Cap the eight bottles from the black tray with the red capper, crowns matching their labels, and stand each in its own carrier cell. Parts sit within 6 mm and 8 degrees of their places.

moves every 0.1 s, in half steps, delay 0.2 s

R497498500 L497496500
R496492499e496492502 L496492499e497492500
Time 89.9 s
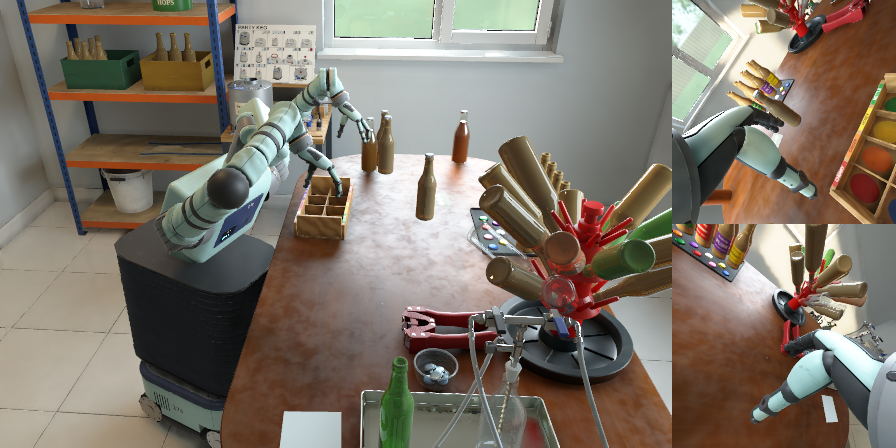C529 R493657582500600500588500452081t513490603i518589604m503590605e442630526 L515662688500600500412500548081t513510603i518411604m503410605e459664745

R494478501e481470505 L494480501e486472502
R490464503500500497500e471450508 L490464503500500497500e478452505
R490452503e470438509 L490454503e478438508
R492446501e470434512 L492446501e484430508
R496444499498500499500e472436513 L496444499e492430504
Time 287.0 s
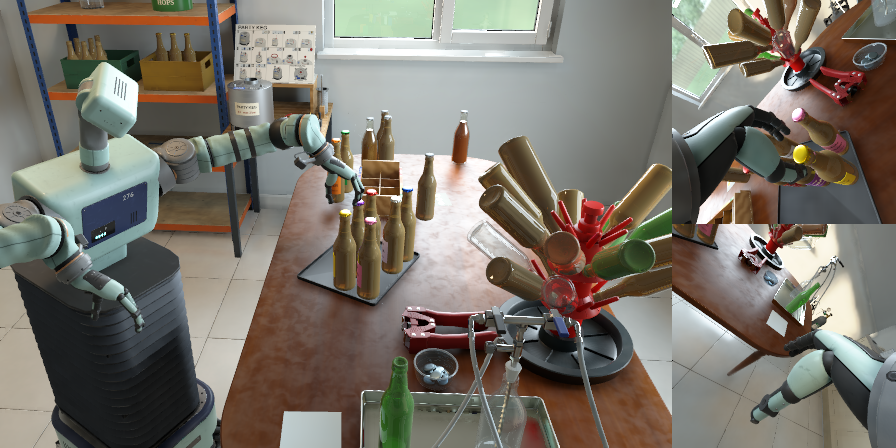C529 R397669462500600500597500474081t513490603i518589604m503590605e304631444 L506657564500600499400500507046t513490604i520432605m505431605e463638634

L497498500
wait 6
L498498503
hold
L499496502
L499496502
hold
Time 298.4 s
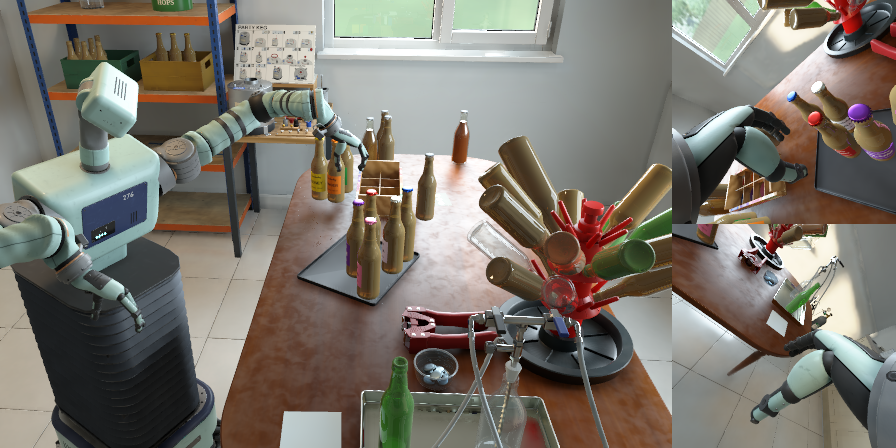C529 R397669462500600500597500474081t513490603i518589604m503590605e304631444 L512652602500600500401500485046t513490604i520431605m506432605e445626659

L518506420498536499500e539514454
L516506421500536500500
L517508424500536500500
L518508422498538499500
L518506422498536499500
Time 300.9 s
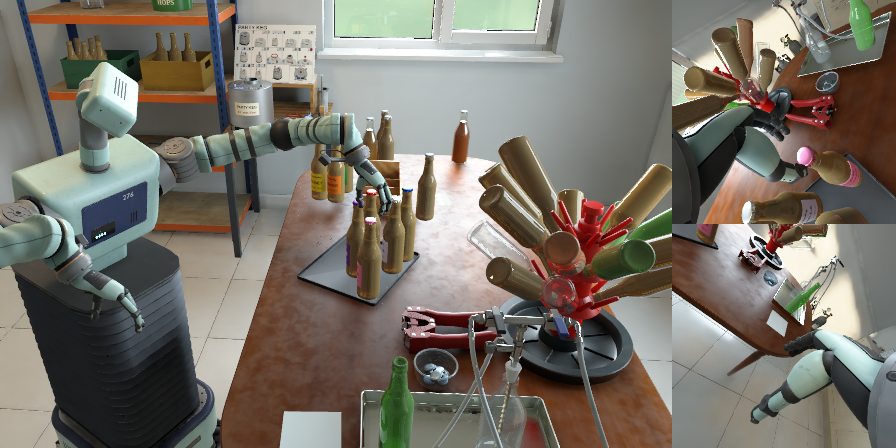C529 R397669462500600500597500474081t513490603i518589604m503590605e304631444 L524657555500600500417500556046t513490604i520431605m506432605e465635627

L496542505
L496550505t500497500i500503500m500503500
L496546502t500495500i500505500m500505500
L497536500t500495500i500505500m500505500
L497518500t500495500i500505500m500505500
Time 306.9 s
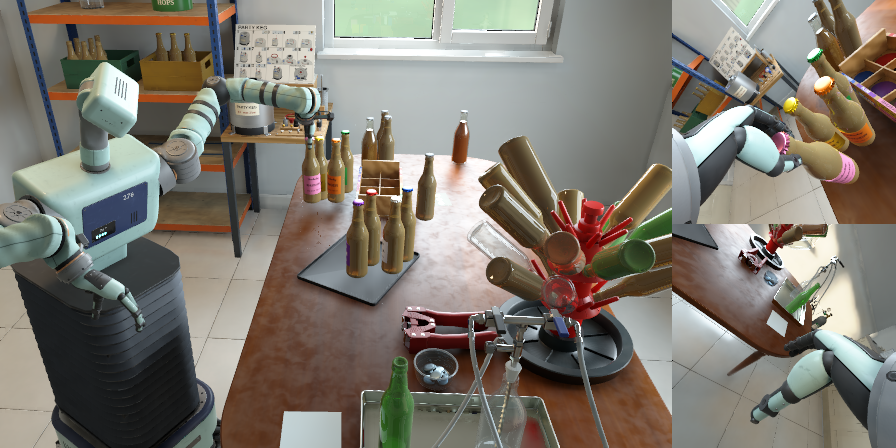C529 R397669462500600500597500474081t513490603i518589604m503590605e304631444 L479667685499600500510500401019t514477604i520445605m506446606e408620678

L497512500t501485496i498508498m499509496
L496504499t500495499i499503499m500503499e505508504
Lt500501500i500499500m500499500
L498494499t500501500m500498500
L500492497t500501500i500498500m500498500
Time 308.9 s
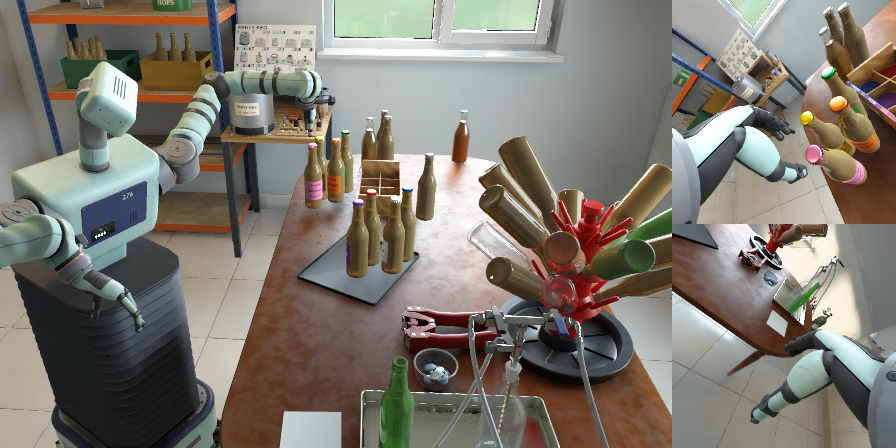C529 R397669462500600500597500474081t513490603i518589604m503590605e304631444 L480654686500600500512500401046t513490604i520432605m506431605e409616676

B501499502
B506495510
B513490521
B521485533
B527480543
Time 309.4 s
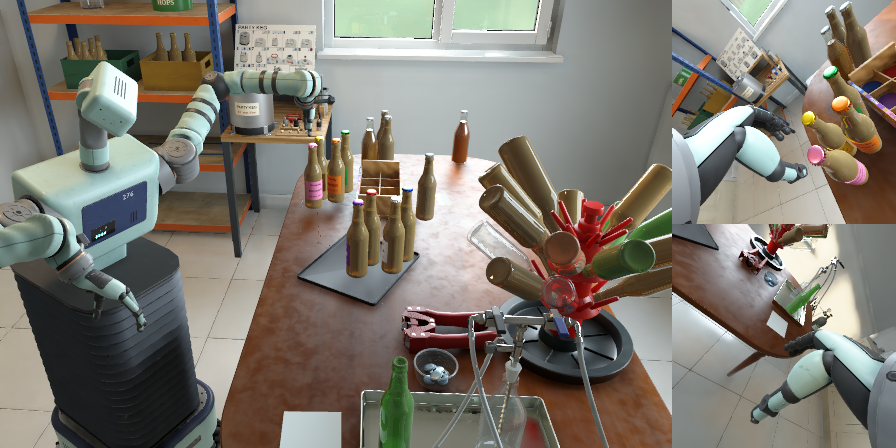C529 R399668462500600500597500475081t513490603i518589604m503590605e306631442 L479654687500600500513500401046t513490604i520432605m506431605e408616676

L501496496 B533476552
B538473560
B543471566
B546468571
B548467575
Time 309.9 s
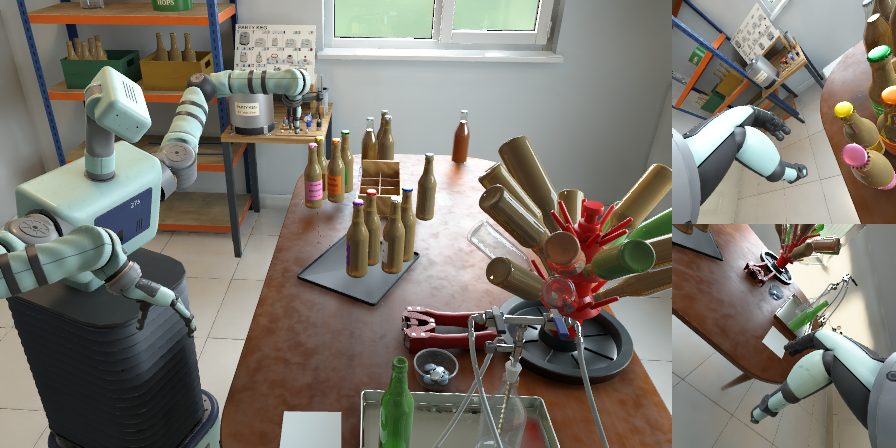C529 R426669456500600500600500493081t513490603i518589604m503590605e338631421 L465654691500600500530500405046t513490604i520432605m506431605e398616669

B549467577
B550466578
B549467576
B546469571
B543471566
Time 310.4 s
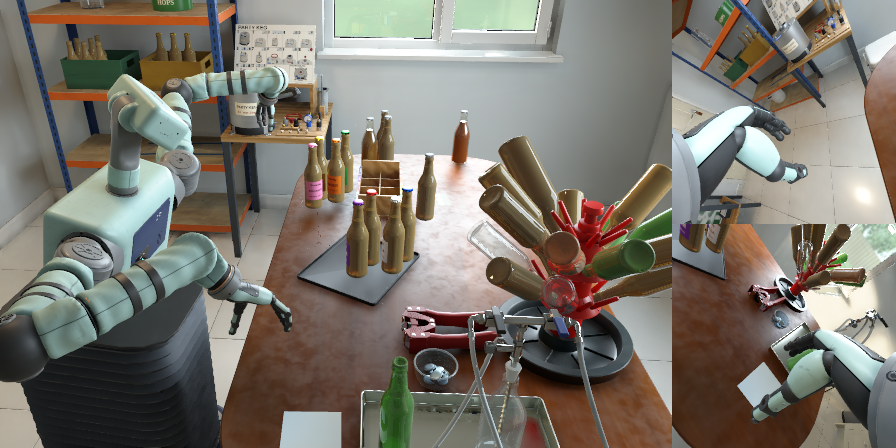C529 R470669458500600500598500521081t513490603i518589604m503590605e396631399 L441654695500600500556500417046t513490604i520432605m506431605e383616654

B539473560
B533476553
B527480544
B521485534
B514490523
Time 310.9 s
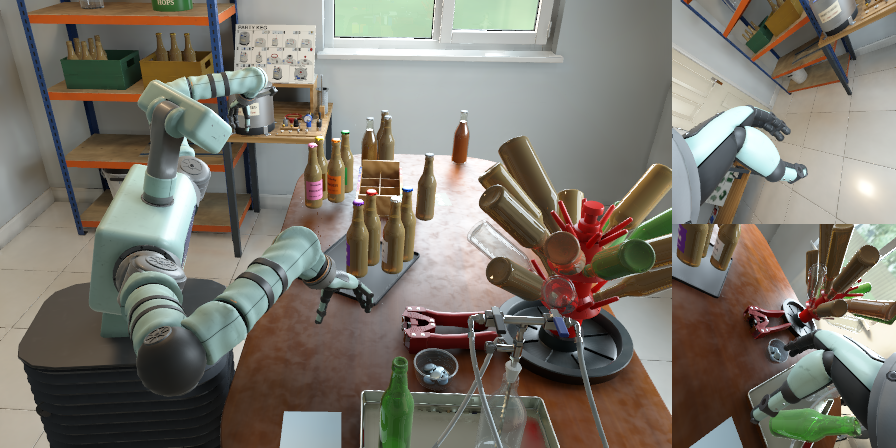C529 R507669469500600500590500545081t513490603i518589604m503590605e449631394 L422654692500600500575500433046t513490604i520432605m506431605e374616638

B507495511
hold
hold
hold
hold
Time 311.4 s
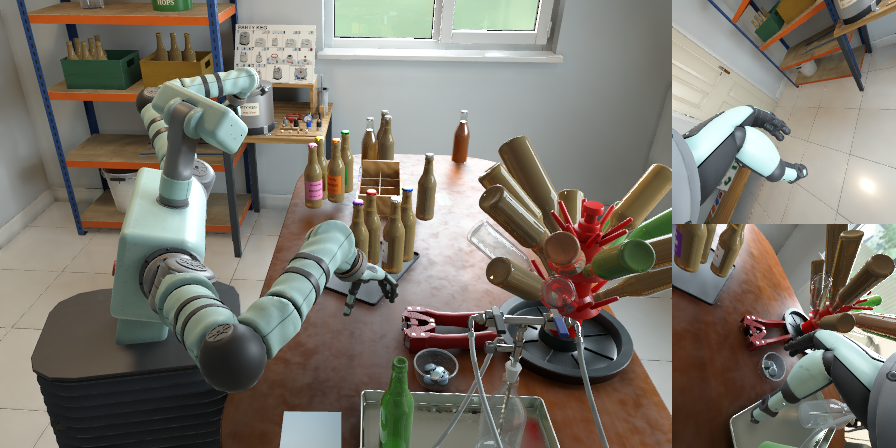C529 R518669475500600500586500551081t513490603i518589604m503590605e465630395 L415654690500600500579500439046t513490604i520432605m506431605e372616633

hold
hold
hold
hold
hold
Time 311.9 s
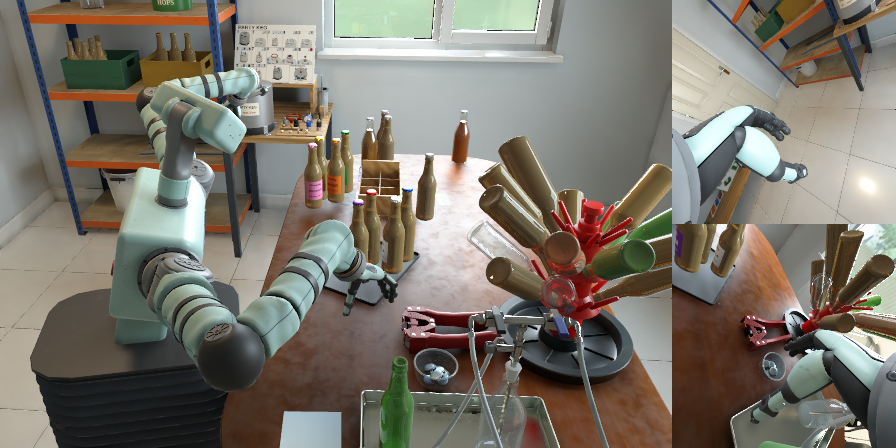C529 R518669475500600500586500551081t513490603i518589604m503590605e465631396 L415654690500600500579500439046t513490604i520432605m506431605e372616633

hold
Ri501500500m501500500
Ri502500500
Rm502500500
hold
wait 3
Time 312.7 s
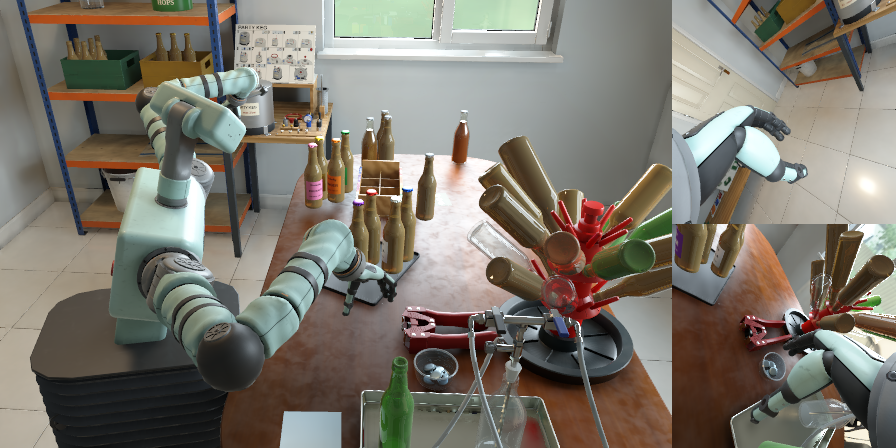C529 R517669475500600500586500551081t513490603i520589604m506590605e465631396 L415654690500600500579500439046t513490604i520432605m506431605e372616633

hold
R496498502503500502500
R493496512511502506500
R487492526519506512500
R480488538528510519500e511502506
R476482550537514527500e509494507
R471474559546516536500e512498507
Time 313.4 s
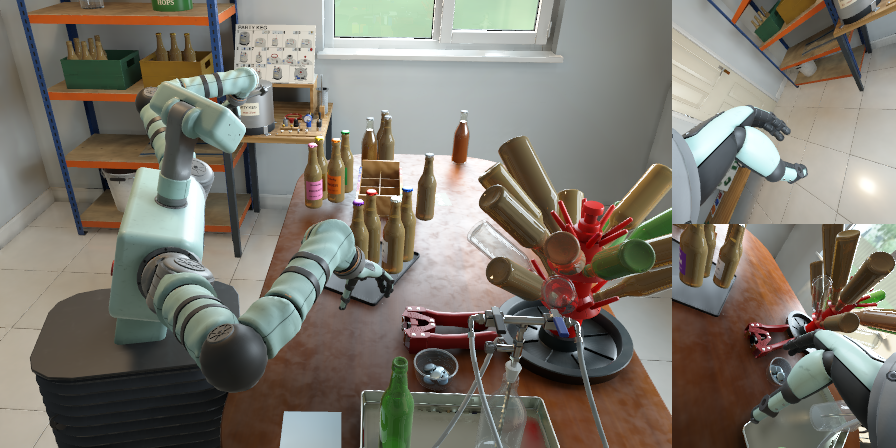C529 R515668480493599510587501548081t513490603i520589604m506590605e466631396 L415654690500600500579500439046t513490604i520432605m506431605e372616633

R467462568554520545500e514500508
R463450576561524555500e517500511
R465436580564528568500e522500515
R469418578565532579500e522494517
R477404574568536592500e522496517
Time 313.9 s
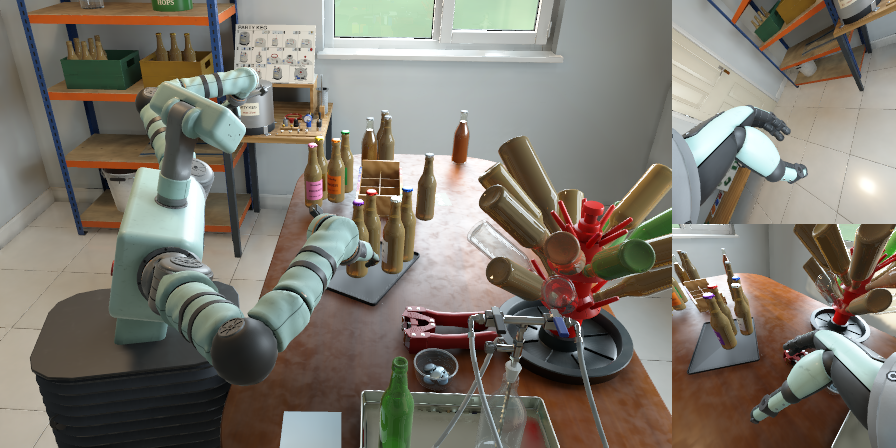C529 R506658500463572558592519535081t513490603i520589604m506590605e470631398 L415654690500600500579500439046t513490604i520432605m506431605e372616633

R491392567569538603500e522494517
R508386557569540616500e522490520
R527386547566540626500e524486524
R547396534564538635500e525486527
R564412522564538642500e520478526
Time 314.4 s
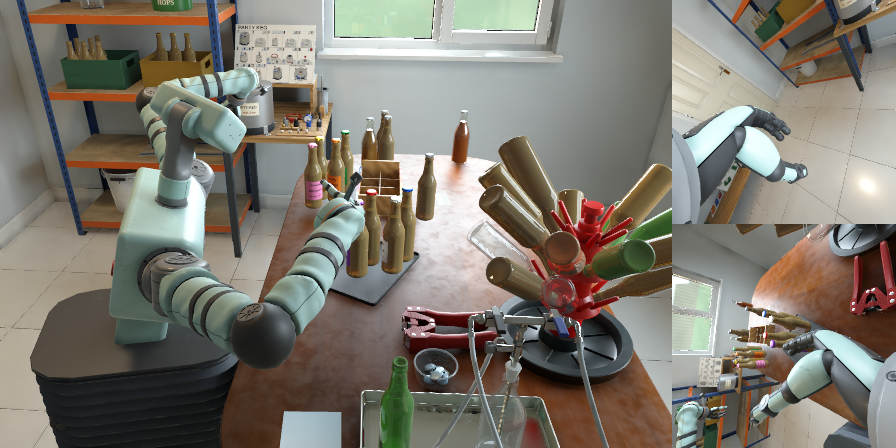C529 R504627520466480592556575537081t513490603i520589604m506590605e476628403 L415654690500600500579500439046t513490604i520432605m506431605e372616633

R577436512560538647500
R583460504559536648500
R584490497559538648500
R577514492557540647500e513472528
R563536488555544643500e511468531
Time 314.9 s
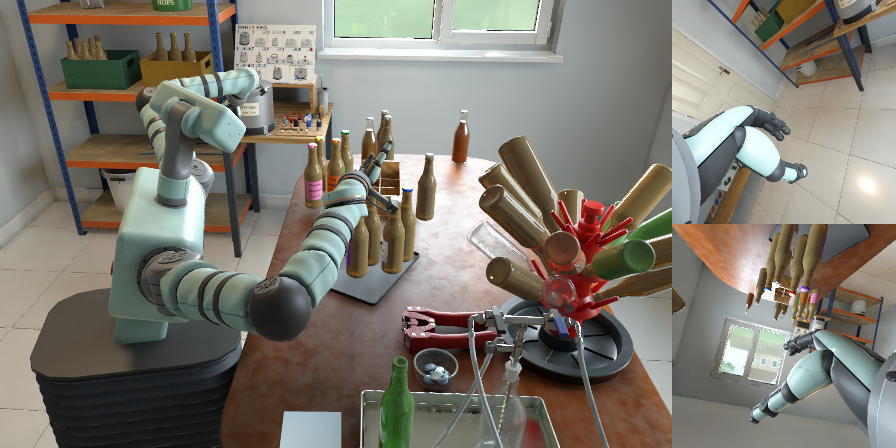C529 R528609524561449560470556577081t513490603i520589604m506590605e481622410 L415654690500600500579500439046t513490604i520432605m506431605e372616633

R545550485553548636500e508468532
R528560484551552626500e507466533
R510562480545556617500e504466531
R495560478541560606500e501466528
R483558476535562594500e501468531
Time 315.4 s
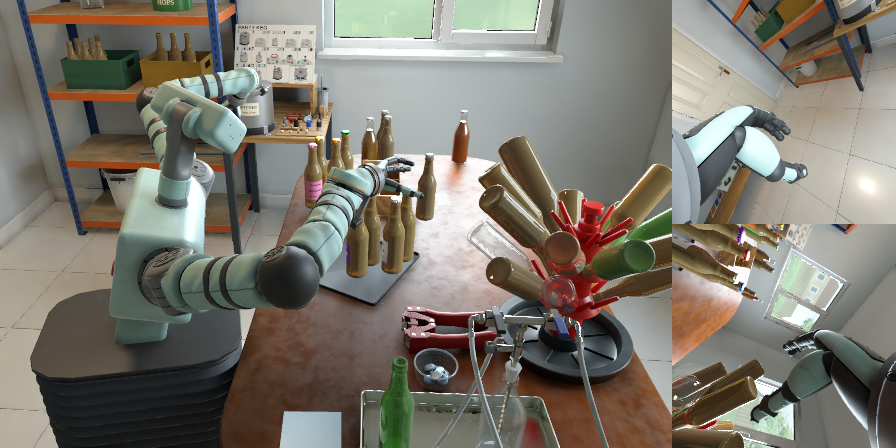C529 R543625520590540516495472596081t513490603i520589604m506590605e484614418 L415654691500600500579500439046t513490604i520432605m506431605e372616633

R476550476528562584500e497468526
R467542477524558573500e496472525
R463534479519556563500
R465526477513552551500
R466518481509546543500
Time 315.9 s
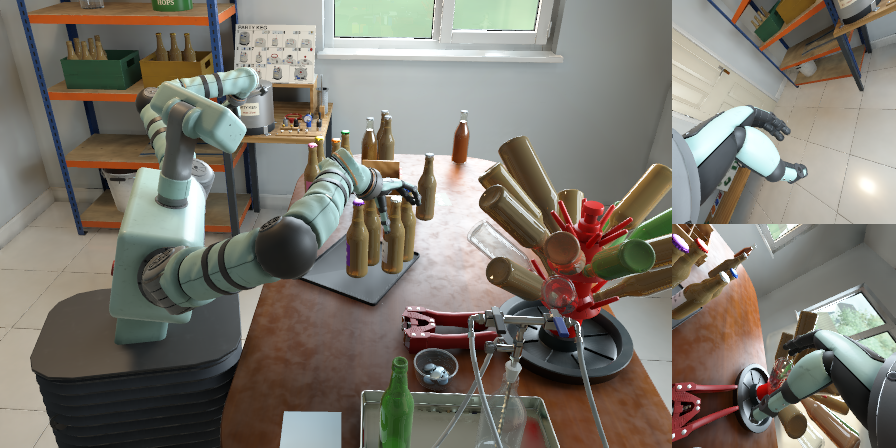C529 R535641513537593500570473566081t513490603i520589604m506590605e483605425 L415654691500600500579500439046t513490604i520432605m506431605e372616633

R470512484507538533500
R476508486503530525500
R480504490504522518500
R488502493501514511500
R494500495
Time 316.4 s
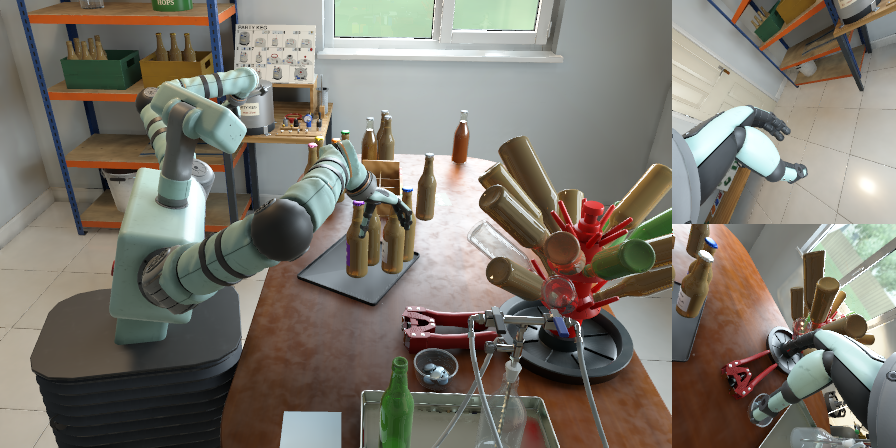C529 R526646509503600500594497533081t513490603i520589604m506590605e481600429 L415654691500600500579500439046t513490604i520432605m506431605e372616633

hold
R497496498500500500500
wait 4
R498498496
hold
hold
R500500497i500498501
R507508501500492497500t500501500i500497501m500499500
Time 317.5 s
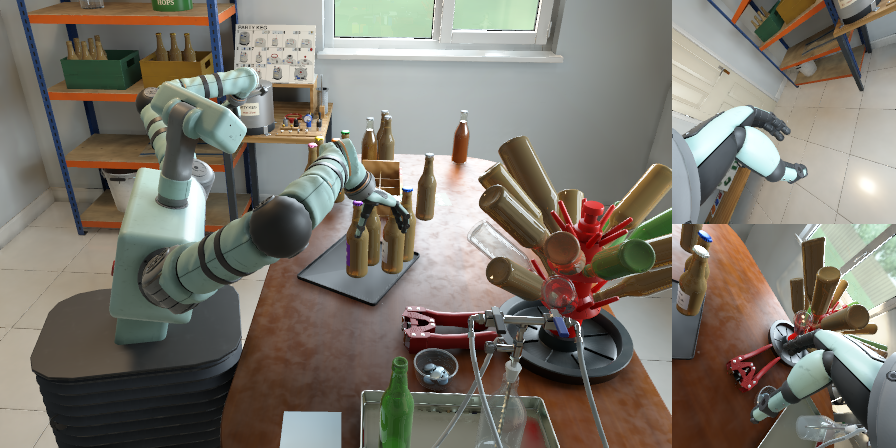C529 R525647508500600500596500529081t513490603i520589604m506590605e481599429 L415654691500600500579500439046t513490604i520432605m506431605e372616633

R515520507497484495500t500507502i500494502m500496501
R524532511493476492500t500502501i500497501m500498500
R530540516493470489500t500505501i500493500m500493500
R533542516491470488500t500509500i500491499m500489499
R532542515491470488500t500511500i500492499m500489500
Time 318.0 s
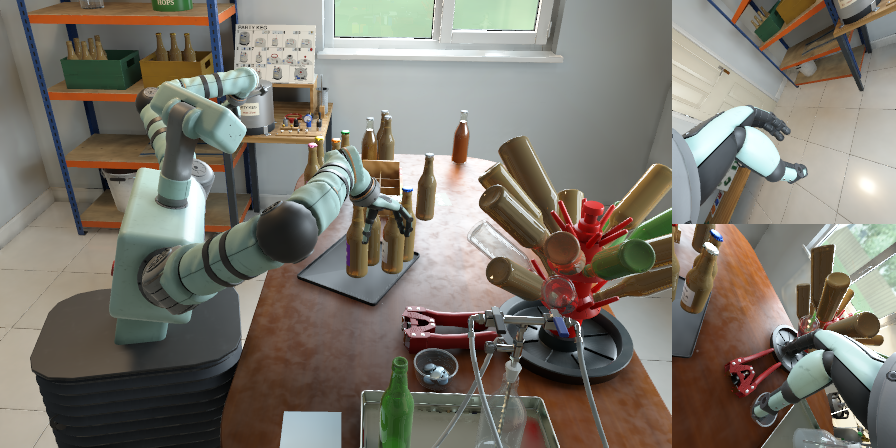C529 R529651510503600497592498540080t513493604i520584606m506587606e484603430 L415654690500600500579500439046t513490604i520432605m506431605e372616633

R530542516494468488500t500508499i500491499m500488500
R533542516494468488500t500507499i500489500m500488500
R533542516491468488500t500510500i500495500m500493500
R533542516491468488500t500504500i500495500m500495500
R532542518493468489500t500504500m500497500
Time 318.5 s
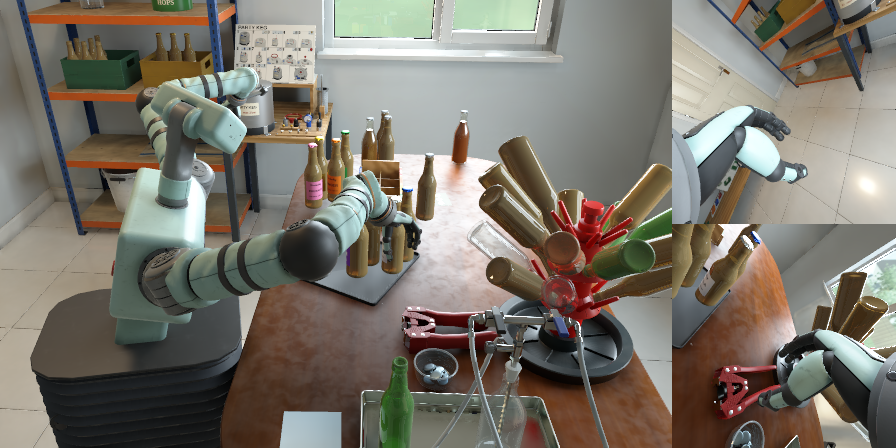C529 R539664515516598492575493565052t513505605i520569605m505570605e491612433 L415654690500600500579500439046t513490604i520432605m506431605e372616633

R533540516493468489500t500503500
R533540516493468487500t500506499i500497500m500497499
R533542516493468487500t500501500i501500500m500499500
R533542516491468488500t500504500i500498500m500498500
R532542515493468489500t500499500i500501500m500501500
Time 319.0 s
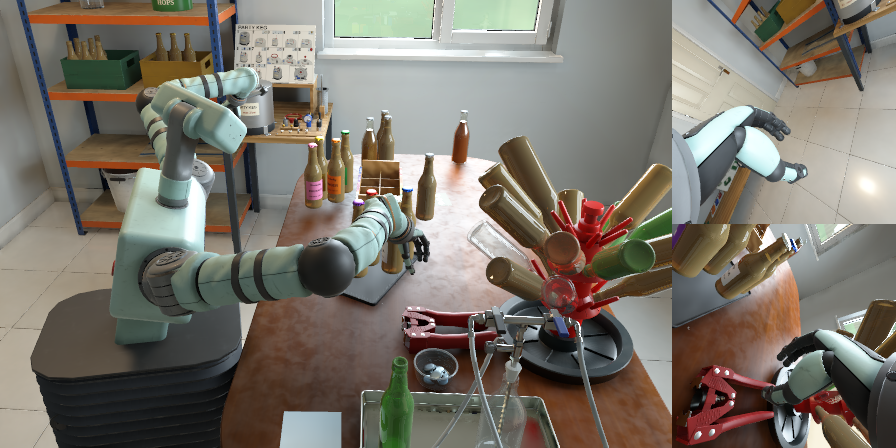C529 R549676520529595491551493586038t513513604i520564605m505564605e498622436 L415654691500600500579500439046t513490604i520432605m506431605e372616633

R530544514493468489500m500501500
R530544514491468488500t500499500
R529546512493468487500
R523546510494470488500e511542521
R512542504495480491500
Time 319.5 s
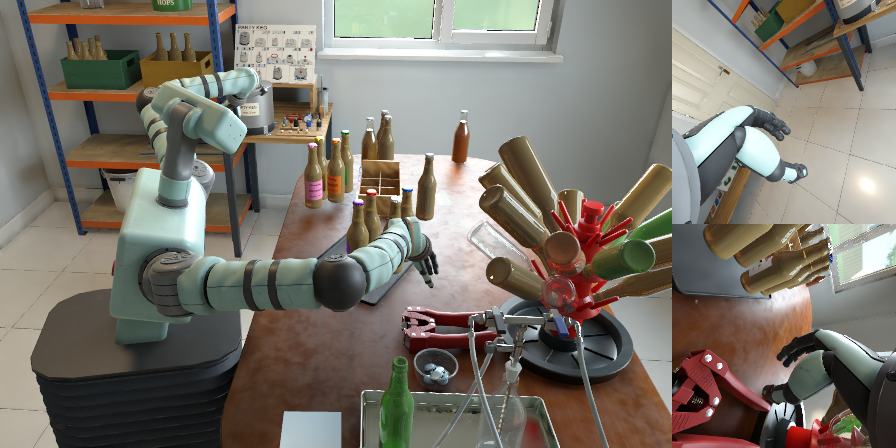C529 R559689525540591494522497597038t513514604i520564605m505564605e502634442 L415654690500600500579500439046t513490604i520432605m506431605e372616633

R503532500497490495500
R500516497
R498502499
hold
hold
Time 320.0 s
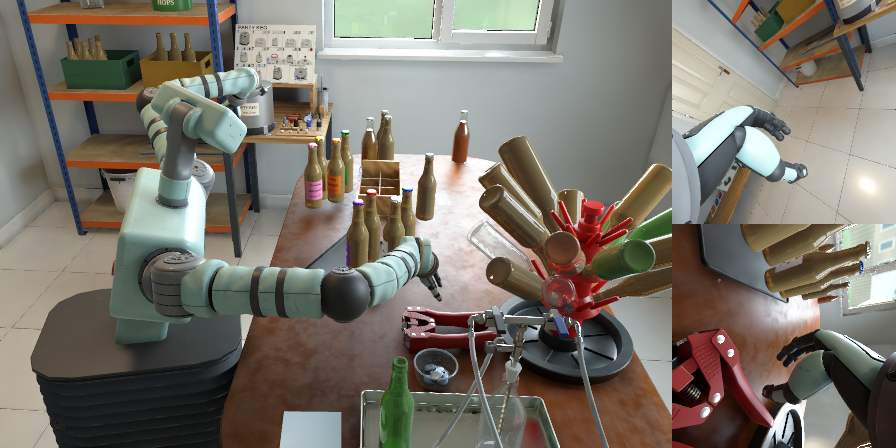C529 R563699527547588497506500600038t513514604i520564605m505564605e504641445 L415654691500600500579500439046t513490604i520432605m506431605e372616633

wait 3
R497508490500496500500
R499522482500492500500
R500534477502492501500
R499540479502494501500
R498544486500496500500
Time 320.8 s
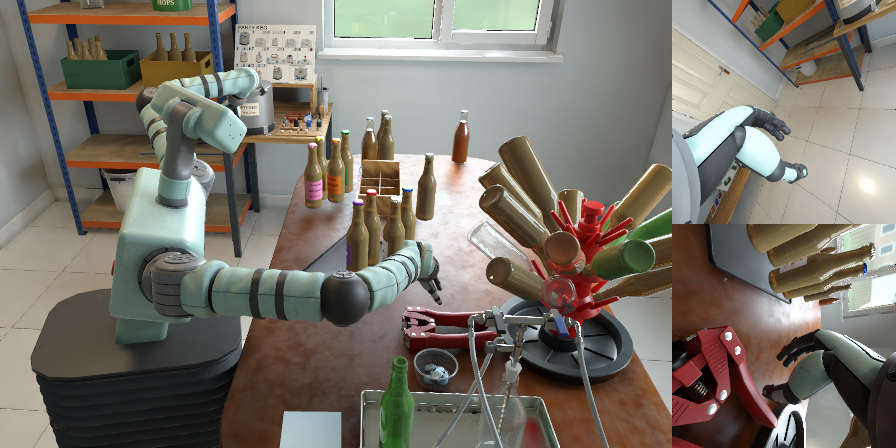C529 R563702525547588498503500600038t513514604i520565605m505564605e504644444 L415654691500600500579500439046t513490604i520432605m506431605e372616633

R498544496
R498540499
R498532499
R497516498
hold
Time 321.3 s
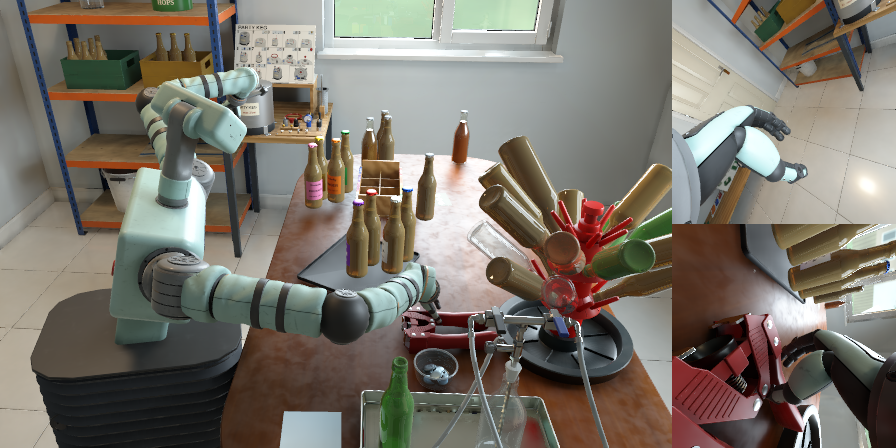C529 R563714523546589500500500600038t512514604i520565605m505564605e504652443 L415654691500600500579500439046t513490604i520432605m506431605e372616633

hold
Rt502503500i500497500m500498500
Rt502505500i500495500m500495500
hold
Rt502504500i500495500m500495500
Rt502504500i500495500m500495500
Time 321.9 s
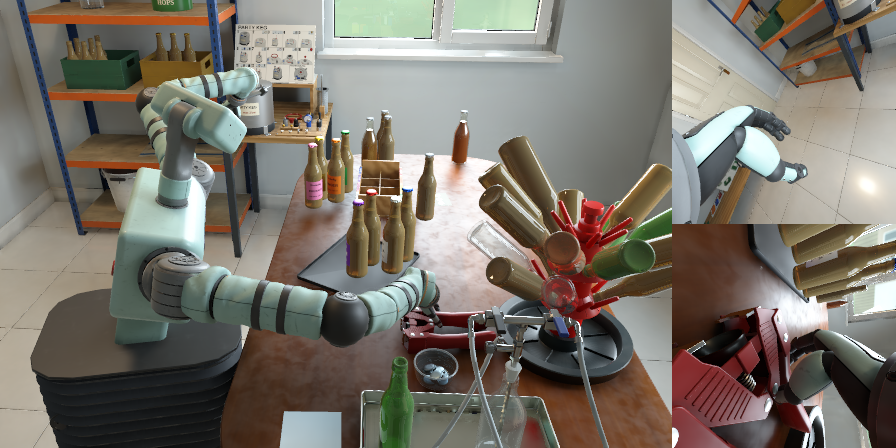C529 R563716523546589500500500600034t510516604i520562605m505562605e504653443 L415654691500600500579500439046t513490604i520432605m506431605e372616633

Rt502504500i500495500m500495500
Rt502504500i500495500m500495500
Rt502504500i500495500m500495500
Rt502504500i500495500m500495500
Rt502504500i500501500m500497500
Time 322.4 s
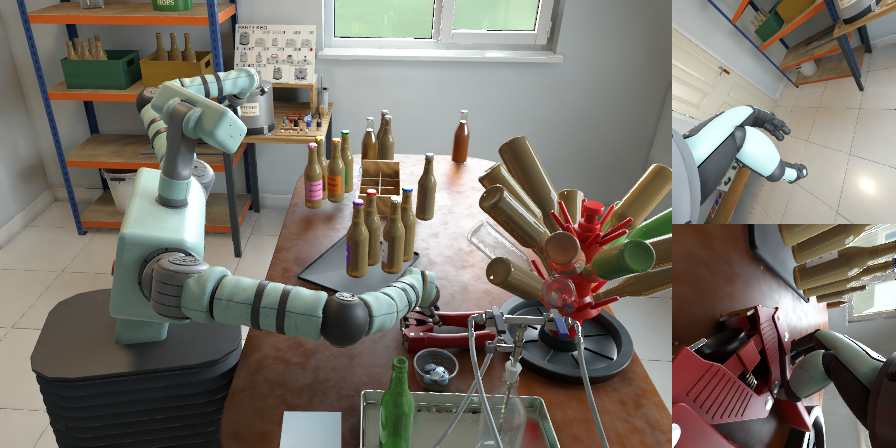C529 R563717523546589500500500600022t511520604i520555605m505555605e504653443 L415654690500600500579500439046t513490604i520432605m506431605e372616633

Rt501504500i500501500m500501500
Rt501504500
Rt501504499i500496499m500497499
R498498499t503515495i499491497m499490496
Rt504525490i498486495m499486494
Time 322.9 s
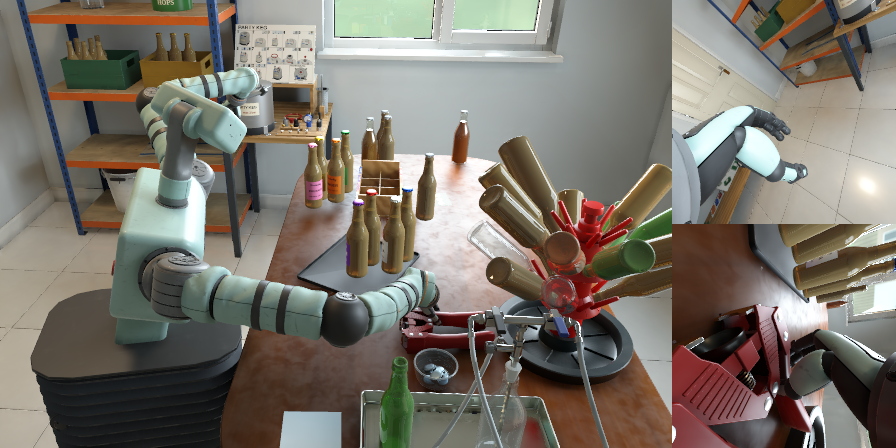C529 R563717523546589500500500600016t512524604i520554606m505553605e504653443 L415654690500600500579500439046t513490604i520432605m506431605e372616633

Rt504525489i498487495m499487494
Rt503519493i498490497m500490496
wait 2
Rt502519493
hold
R497494498
R497480498
R497460498e500476500
R494430498t502522491i498489495m498489494e499458494
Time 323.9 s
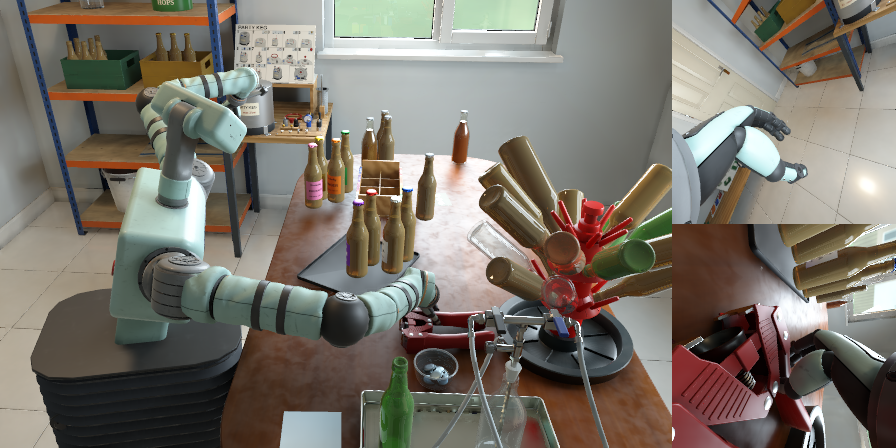C529 R563716523546589500500500600012t512526604i520552605m506551605e504653443 L415654691500600500579500439046t513490604i520432605m506431605e372616633

R484406495t502525489i498487495m498488494e495448483
R459406488t501529487i498486495e489442469
R436410478i498487495e481436457
R422418467e472440448
R420420460t499529486e466448443
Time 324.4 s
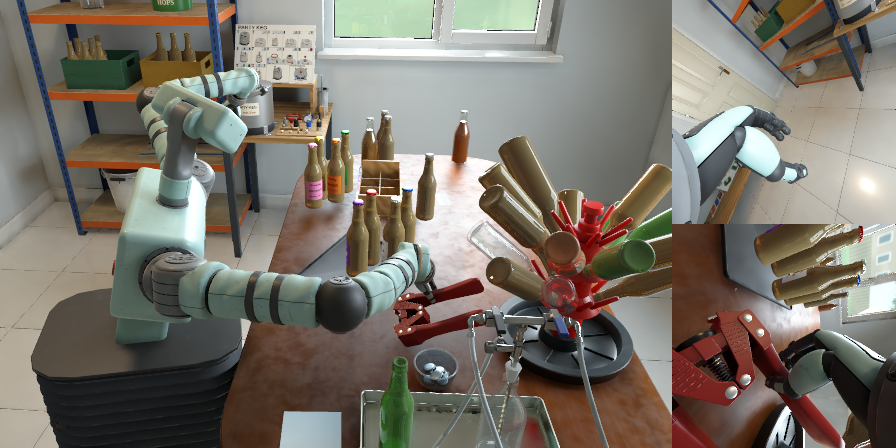C529 R557697521547588501500499600013t515525604i520551605m504549604e502641438 L415654691500600500579500439046t513490604i520432605m506431605e372616633

R425424453e462452445
R430426447t498529487e457456441
R436424442e449464439
R441424436e443468440
R445426431t496528487e437472440
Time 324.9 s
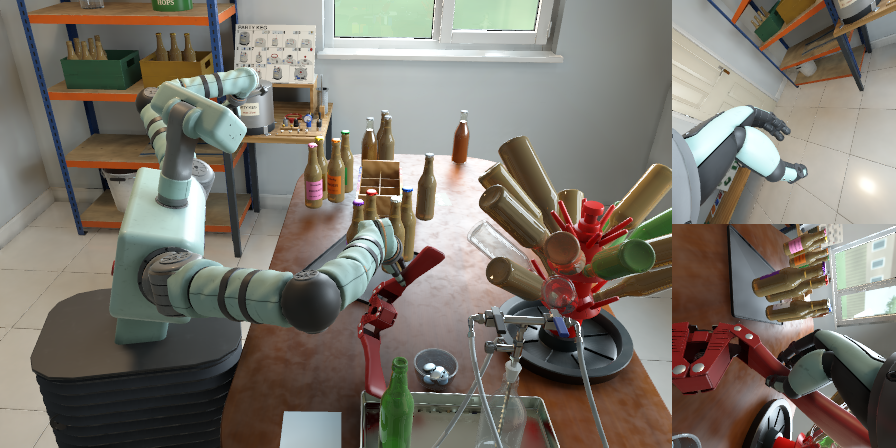C529 R537677509547588501500499600012t516526604i519551605m504549604e491627421 L415654691500600500579500439046t513490604i520432605m506431605e372616633

R449424426
R455424421
R462424419
R467428423
R472432429t496528487
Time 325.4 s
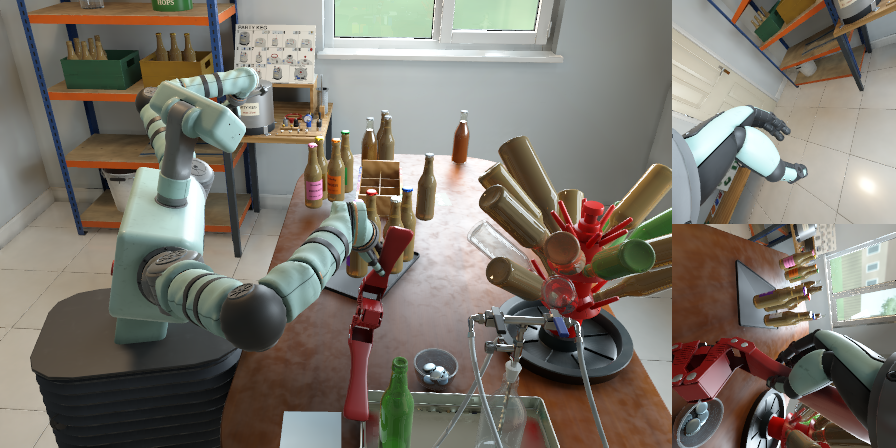C529 R524657490547588501500499600012t514525604i519551605m504549604e473620404 L415654690500600500579500439046t513490604i520432605m506431605e372616633

R476446446
R482462465
R491478483
R497490495
hold
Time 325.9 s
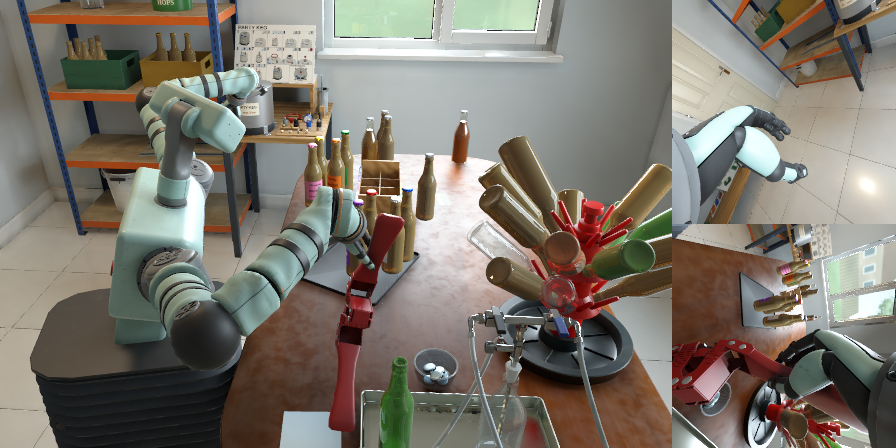C529 R518644476547588501500499600012t512526604i519551605m504550604e458621395 L415654690500600500579500439046t513490604i520432605m506431605e372616633

hold
R496492499t497528487
R494480498e503490502 L494486498e512448481
R492464497e502476501 L492468497501500498500e524392463
R494450495e502464501 L494452498e534374460
